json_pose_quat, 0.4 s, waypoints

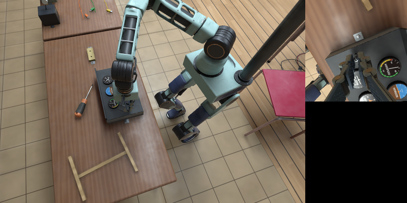R 468 11 95, 1 0 -100, 96 -29 0, 9. Base. Camera 570 371 874, -25 -39 -89, -89 45 6
{"arm": {"position": [0.468, 0.011, 0.095], "rotation": [0.001, 0.804, 0.595, 0.003], "gripper": 0.009}, "base": [0.000, 0.000, 0.000]}

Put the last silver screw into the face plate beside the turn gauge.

{"arm": {"position": [0.468, 0.011, 0.088], "rotation": [0.001, 0.804, 0.594, 0.003], "gripper": 0.000}}
